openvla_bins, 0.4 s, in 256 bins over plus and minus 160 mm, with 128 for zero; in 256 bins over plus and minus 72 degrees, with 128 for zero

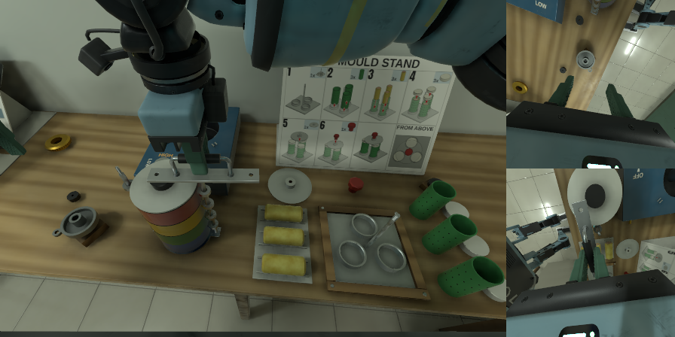R -72 -11 318, 1 64 77, 1 -77 64, 13. L -379 -5 343, -1 65 76, 3 76 -65, 60. Base. Head 0 50. Camera 1319, 0 -64 -77

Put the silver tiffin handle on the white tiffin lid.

128 128 128 128 128 128 0 128 128 128 128 128 128 140 122 176 124 128 128
